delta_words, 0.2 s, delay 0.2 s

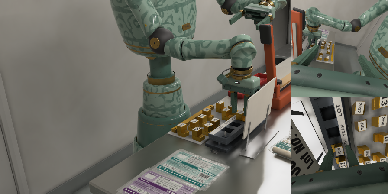R 268 547 1150, -1 100 0, -74 -1 67, 33. L 354 330 1462, -73 25 -63, -66 -7 74, 110. Base. Camera 617, -3 38 92, 100 8 0

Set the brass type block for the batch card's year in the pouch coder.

R left 32 up 20 near 6 ccw 23 L right 0
